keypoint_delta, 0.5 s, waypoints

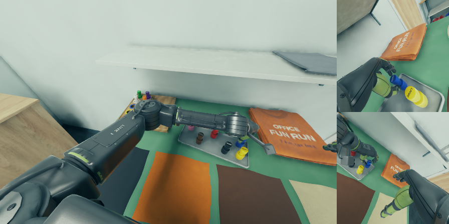R 439 287 111, 0 100 0, 31 0 95, 96, tips 15 -12 123, 21 106 124, 4 106 125, -13 107 122, -28 104 102. L 353 442 309, 21 97 13, -82 25 -51, 37, tips 15 -20 124, 24 -73 125, 6 -72 125, -10 -40 66, -21 -39 60. Base. Head 18 42. Camera 510, 0 67 74, 100 0 0

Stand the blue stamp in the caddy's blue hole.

R500500500 L500500500511497507489503493t500494500i500508500m500510500r500500500l500499500 B500500500
